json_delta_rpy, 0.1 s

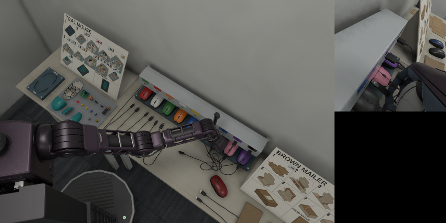R 119 -717 126, 33 -3 -94, -70 -68 -22, 0, tips 14 35 91, 17 42 92, 5 37 57, -9 35 50, -18 34 46. Base. Camera -248 -398 1293, 43 -9 -90, -16 -99 2

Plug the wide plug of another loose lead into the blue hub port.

{"arm": {"position": {"x": 0.7, "y": 0.7, "z": 1.0}, "rotation": {"roll": 0.5, "pitch": -2.2, "yaw": 0.1}}}
